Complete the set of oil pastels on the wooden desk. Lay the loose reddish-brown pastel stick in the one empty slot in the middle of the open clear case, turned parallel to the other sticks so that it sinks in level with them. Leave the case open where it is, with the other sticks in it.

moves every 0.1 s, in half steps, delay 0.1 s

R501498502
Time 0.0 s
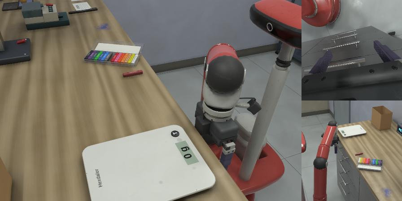C537 R537628364500600500535500406110e555606441

R501494502
R501484502e499486498
R501470502e500468500
R499454503e499456498
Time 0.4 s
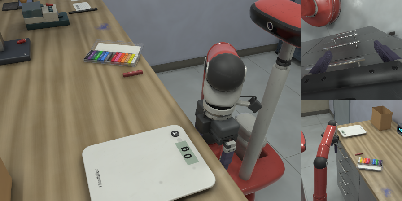C537 R537626364500600500535500406110e555606441

R501444502e498456494
R501446502e498456494
R501450502e499456496
R501454502e499456496
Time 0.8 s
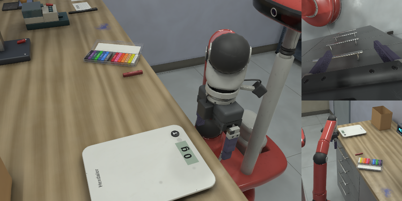C537 R537615364500600500535500406110e554596440

R501456502e499456498
R501458502e499456498
R501456502e499456498
R501454502e499456498
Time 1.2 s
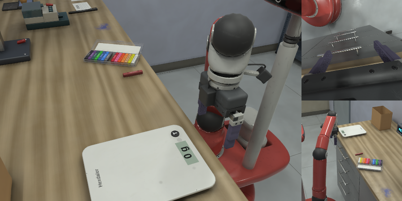C537 R537605364500600500535500406110e554585440

R499460503e503456501
R499474503e504460505
R501488502
hold
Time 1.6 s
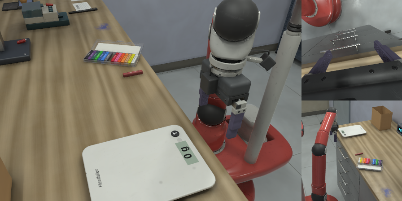C537 R537599364500600500535500406110e555578441

hold
hold
hold
R497482510499500503460
R490464520498500505460
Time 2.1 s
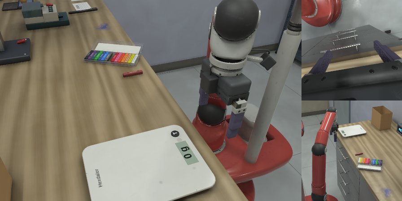C537 R537599364500600500535500406110e555577441

R473458539496500508460
R456464551496500508460
R440478563498502507460
R429492569498502507500
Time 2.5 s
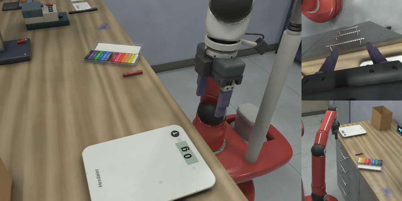C537 R530591372495600498535500406060e556576447

R426500573498500507500
R426502573498500507500
R424502573498500507500
R424502573498500507500
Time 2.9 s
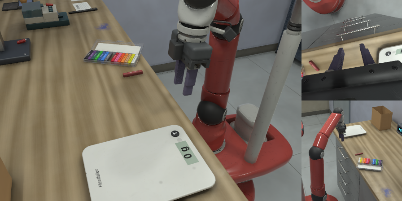C537 R515592387490599496535500406042e559576456

R426502573498500505500
R426502573
R426502573499502503500
R428502572
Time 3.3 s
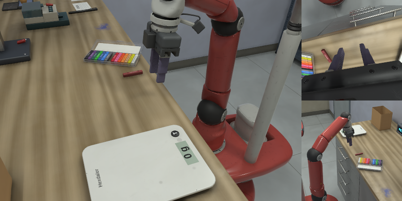C537 R501592400488599495535499406042e560576459

R437502562501500502500
R446502553
R463500538
R474500528
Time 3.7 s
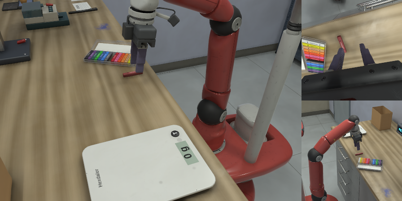C537 R487593413487599495535500406042e558576459

R488500515
hold
hold
hold
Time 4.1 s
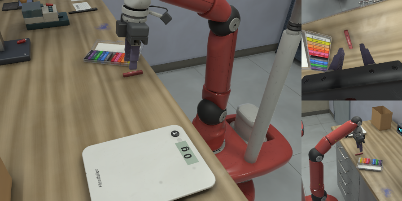C537 R484593416487599495535500406042e558576459

hold
R501498504
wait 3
R503508508500500500487
R504518511
R504524511
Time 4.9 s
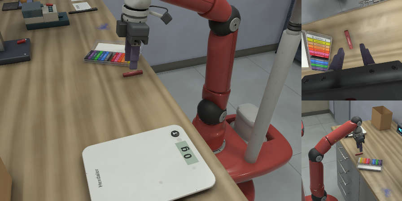C537 R484594417487599495535500406034e559576460

R503526509
R502524506500498500500
R501518504
R501512502
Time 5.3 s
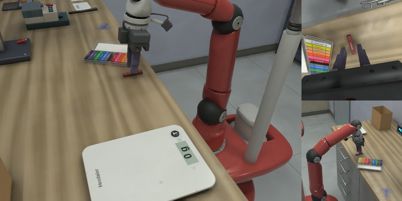C537 R485599418487599495535500406029e561576462

R501506504
hold
hold
R501498502500500500479
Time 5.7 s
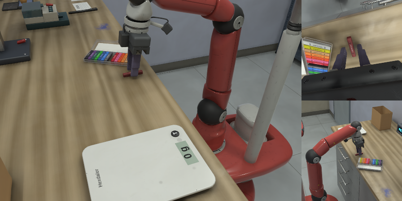C537 R485601418487599495535500406029e562576462

hold
hold
R499500503
hold
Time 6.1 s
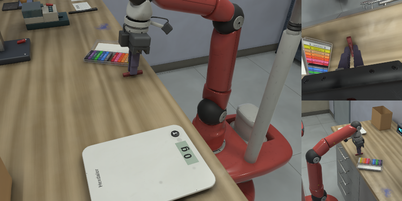C537 R485601418487599495535500406010e562576462

hold
R499492503501490502500
R498482505502480506500
R495468510503472508500
R491460516503466508500
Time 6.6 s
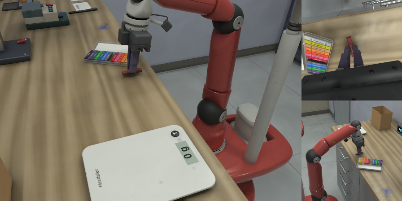C537 R484598419484599495546503411010e561576462

R483464525503464508500
R474472535503464509500
R469484545503464509500
R466494548503464509500
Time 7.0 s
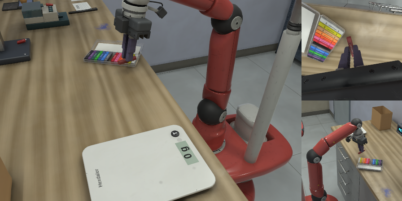C537 R480592424481598493565507425010e560576462

R466500548503464509500
R466502548503464509500
R466504548503464509500
R468506547503464509500
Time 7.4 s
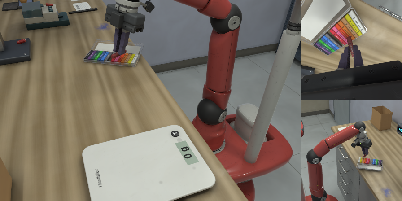C537 R472592435476597489584514447010e560576463

R471510540503466509500
R478512533503466509500
R485510522503464509500
R492504513503466509500
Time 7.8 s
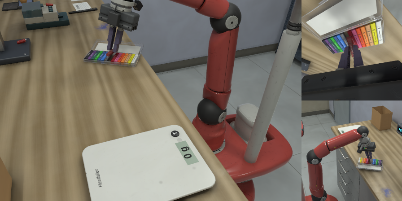C537 R467595442474595485592520467010e560576464

R496502508502478506500
hold
hold
hold
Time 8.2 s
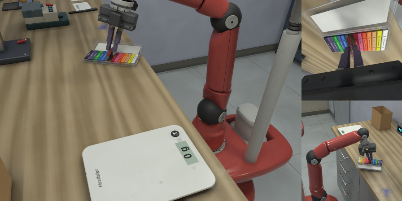C537 R466595443473595483595524480010e560576465

R500502500
R502506499
R502508499
R501508502
R503508501
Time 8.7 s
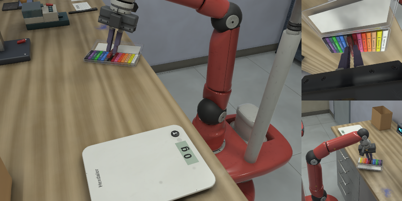C537 R466596442473595483595524480010e561576465

R504506501501500496500
R503504501498500488500
R499504503496498482500
R499506503496498476500
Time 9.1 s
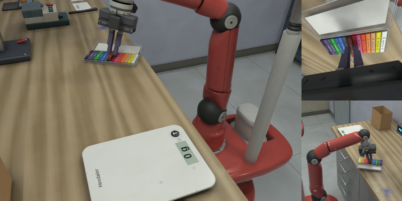C537 R467598442480596482597517480010e558576463

R499506503495498474500
R498506501497498478500
R499504503497498486500
R501502502497500492500
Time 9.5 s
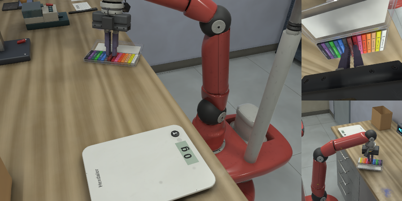C537 R466599442495598479598501481010e549576457

hold
R503498503500500500500
R503498501
R501498502500500500505
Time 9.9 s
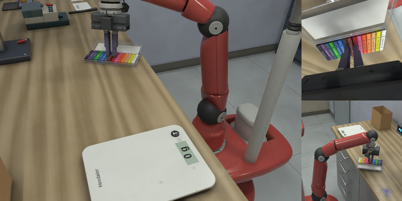C537 R466599443496598479598500481010e549576457

hold
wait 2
R503498501
R503490501
R507480502500500500515
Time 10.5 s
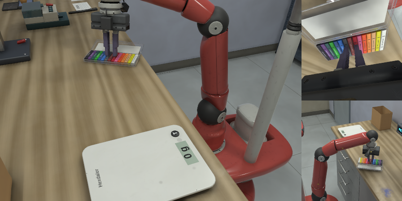C537 R466599443496598479598500481015e548576456

R514468504499500504500
R523458505499500509500
R541454509499500509500
R552456509499500509500
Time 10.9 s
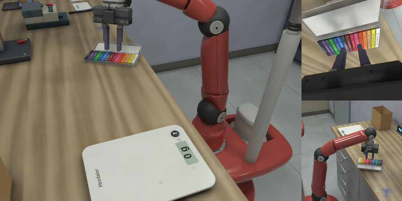C537 R469593443493597478598503481030e550576457

R549460508497500510500
R539470508497500510500
R521484505
hold
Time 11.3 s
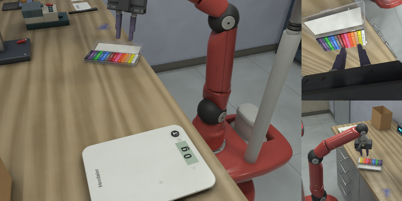C537 R478585444486596477598509481030e559576464

hold
hold
hold
hold
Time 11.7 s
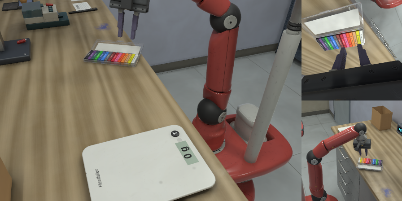C537 R479585444486596477598510481030e560576464

hold
hold
hold
hold
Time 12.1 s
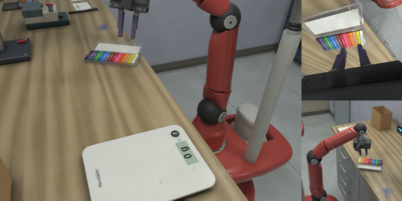C537 R479585444486596477598510481030e560576464

hold
hold
hold
hold
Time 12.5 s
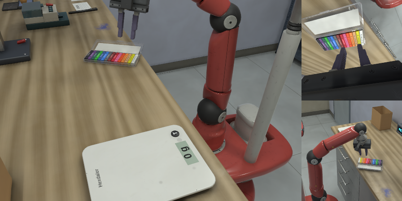C537 R479585444486596477598510481030e560576464

done
